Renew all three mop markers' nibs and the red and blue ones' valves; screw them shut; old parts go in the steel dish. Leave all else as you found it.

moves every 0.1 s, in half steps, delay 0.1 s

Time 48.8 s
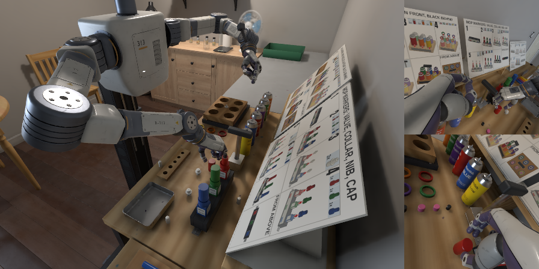C537 R506627393500600504597499525036t514521624i523572625m506573625r490540565l479539559e429547329 L537576451444564448432500574000t533422595i528390621m505460564r491462559l478463555e520542572

R502416472497598500500e517492503
R504422463498604501500e536490509
R504430456498604501500e553482517
R503436449497604502500
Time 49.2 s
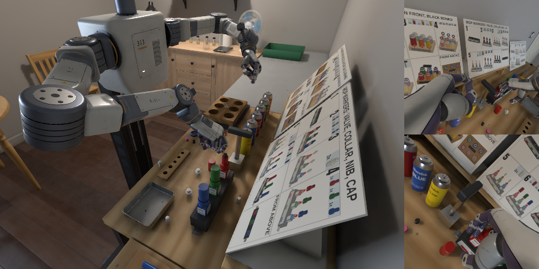C537 R506613389502600503595499470036t514521624i523572625m506573625r490540566l479539560e431545330 L537576451444564448432500574000t533422595i528390621m505460564r491462559l478463555e520542572

R502446443498604504500
R503452437498602504500
R502462430498604504500e544478518 Le500498500
R503470424498602504500e541450520
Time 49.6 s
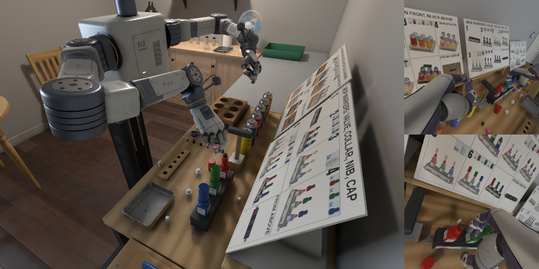C537 R506602378502600501554500416036t514521624i523572625m506573625r490540566l479539560e441543333 L537576451444564448432500573000t533422595i528390621m505460564r491462559l478463555e520543572

R504482419500600503500e534434520
R504500419500592503500e524438517
R503516434500574503500e521452517
R503524459501550502500e520470515
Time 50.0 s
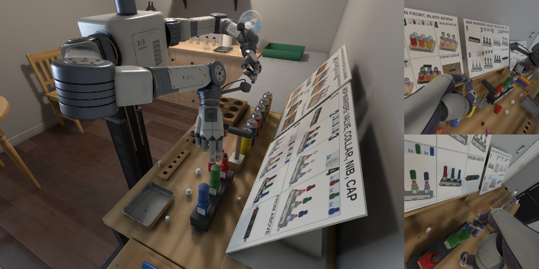C537 R507599361501600500484500401036t514521624i523572625m506573625r490540566l479539560e448531337 L537576451444564448432500573000t533422595i528390621m505460564r491462559l478463555e520542572

R502522482501528502500e519484513
R501512494500514500500
hold
hold
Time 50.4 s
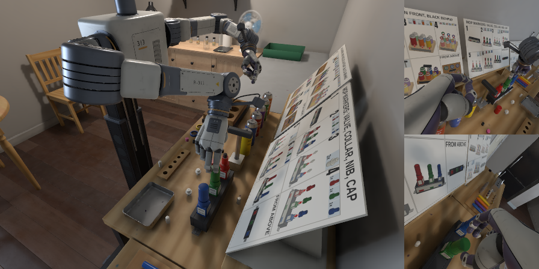C537 R507602357500600500467500406036t514521624i523572625m506573625r490540566l479539560e450529339 L537576451444564448432500574000t533422595i528390621m505460564r491462559l478463555e520542572

hold
R500514500
R500526500
R500534500
